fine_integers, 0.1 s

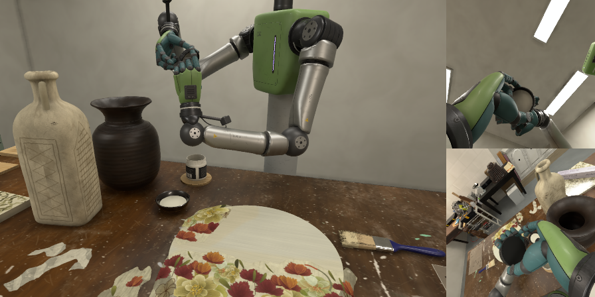R 483 122 414, -44 78 -44, 89 30 -35, 84, tips 15 -3 124, 24 96 126, 6 96 125, -10 40 66, -21 39 59. L 464 144 405, -17 -82 55, -14 -54 -83, 43, tips 17 -8 125, 15 -87 127, 6 -45 63, -10 -43 56, -22 -42 51. Camera 731 992 452, -38 -86 -35, -92 40 1
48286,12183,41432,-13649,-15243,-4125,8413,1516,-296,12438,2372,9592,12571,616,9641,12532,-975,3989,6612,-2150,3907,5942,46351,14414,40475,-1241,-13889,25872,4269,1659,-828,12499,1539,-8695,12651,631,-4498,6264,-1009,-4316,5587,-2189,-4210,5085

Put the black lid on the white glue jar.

47812,13653,40414,-13557,-15215,-4064,8428,1532,-282,12467,2379,9611,12568,657,9660,12530,-981,4039,6606,-2116,3900,5979,46357,14411,40473,-1235,-13886,25873,2739,1845,-3733,12093,1718,-5758,12284,631,-4500,6301,-1036,-4255,5605,-2147,-4211,5077
